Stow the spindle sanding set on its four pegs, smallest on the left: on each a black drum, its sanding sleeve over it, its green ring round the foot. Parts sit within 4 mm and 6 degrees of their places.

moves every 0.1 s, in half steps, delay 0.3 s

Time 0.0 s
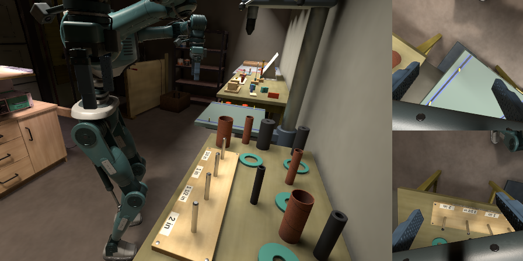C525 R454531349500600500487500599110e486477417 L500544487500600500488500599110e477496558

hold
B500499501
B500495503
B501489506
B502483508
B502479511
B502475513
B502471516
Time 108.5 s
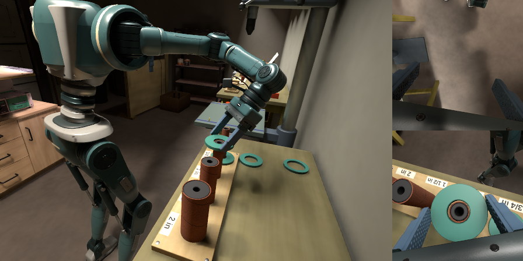C525 R518568378444582489479499598081e519508452 L434544515500600500420500560110e374497559

R500584500
R500584500
R501566502
R501544502
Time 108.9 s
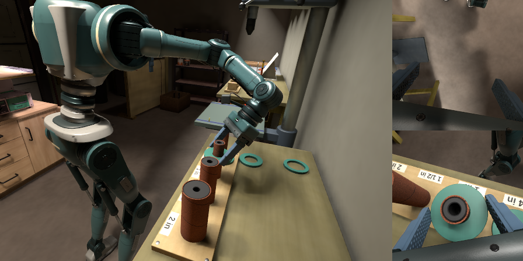C525 R518583378444582489479499598081e519517449 L434544515500600500420500560110e374497559

R500522500
R500510500
hold
hold
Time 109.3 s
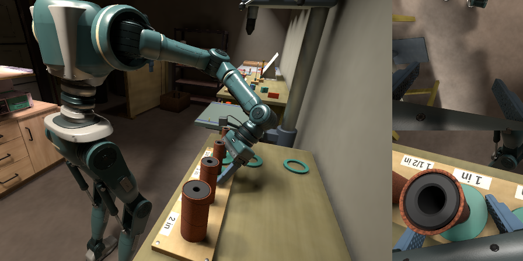C525 R518596378444582489479499598081e519523448 L434544515500600500420500560110e374497559

R500500500
hold
hold
hold
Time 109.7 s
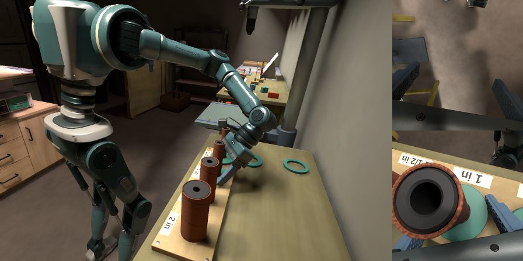C525 R518596378444582488479500598081e519523448 L434544515500600500420500560110e374497559

R500500500500500500510
hold
hold
hold
hold
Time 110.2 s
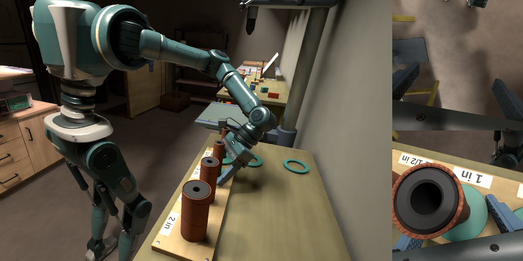C525 R518596378444582488479500598087e519523448 L434544515500600500420500560110e374497559

R504488501
R509468503
R509440503
R507416502
R503402501
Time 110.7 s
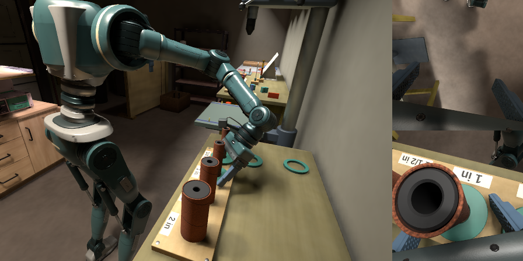C525 R519594378444582488479500598091e519521448 L434544515500600500420500560110e374497559

R503398501
R514404512501498502500
R532414528501498502504
R550442545499494503500
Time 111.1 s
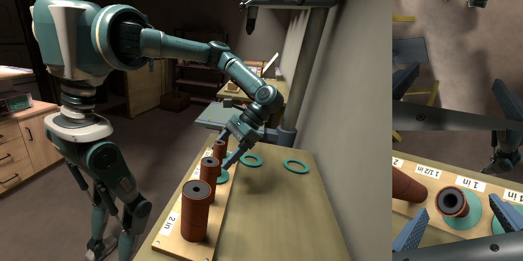C525 R520576378444582488479500598091e519511451 L434544515499600500420500560110e374497559

R566478557497488505503
R574510563497486505500e493504513
R572530564499488504503
R569542560499488504500
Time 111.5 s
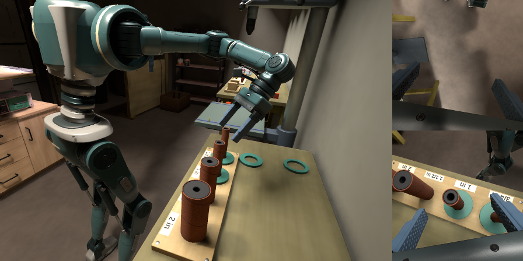C525 R528561386444581486475500597098e517506456 L434544515500600500420500560110e374497559

R565552555499486504500
R557564549499488503500
R547574542500494500500
R532574530
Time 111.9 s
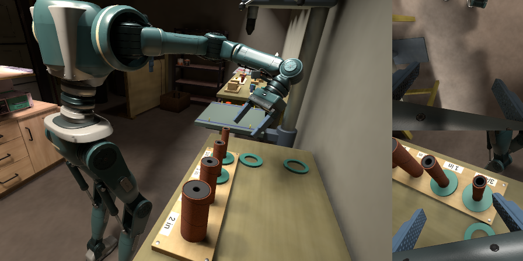C525 R544567399442579479466500594101e517511455 L434544515500600500420500560110e374497559

R517562516
R508540504
R503518501
hold
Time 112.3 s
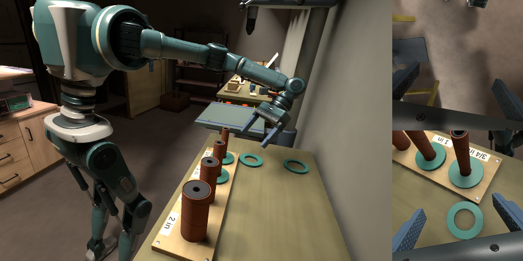C525 R553582407442578477462500592101e519520450 L434544515500600500420500560110e374497559

hold
R500502500
R501516497
R501536497500500500494
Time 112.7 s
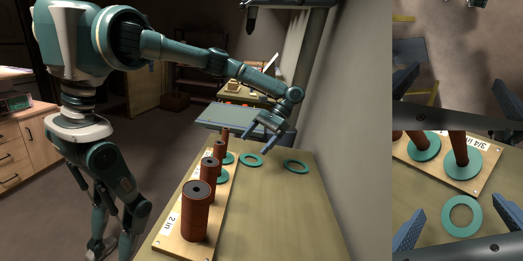C525 R553586407443579477462500593101e519521450 L434544515500600500420500559110e374497559

R501552497
R502558499500500500491
R502548499
R500536500
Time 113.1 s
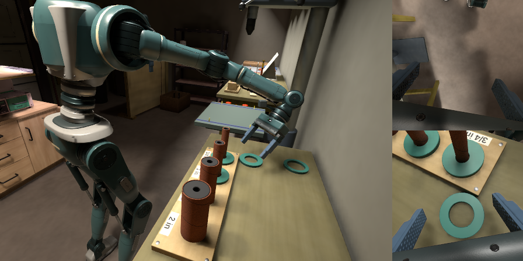C525 R553592407443579477462499593095e519525447 L434544515500600500420500560110e374497559

R500520500
R500508500
hold
hold
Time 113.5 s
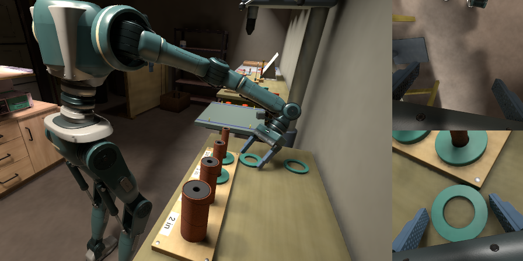C525 R553600407442578477462499593092e519529443 L434544515500600500420500560110e374497559

R500506500499500498486
hold
hold
hold
R499494498
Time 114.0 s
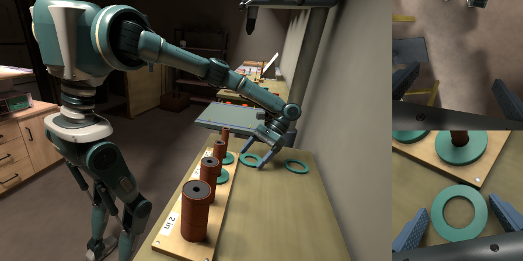C525 R553600407443579477462499593083e519529443 L434544515500600500420500559110e374497559

R499472498500500500495
R499442498
R494416494e497448532
R486406483e497442532
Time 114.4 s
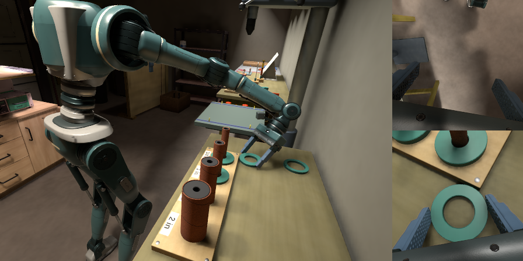C525 R553598407443579477462499593081e519528445 L435544515499600500420500560110e374498559

R478406471498500501500e495446531
R466416456498504501500
R454430447498510501500
R447442437501512502500
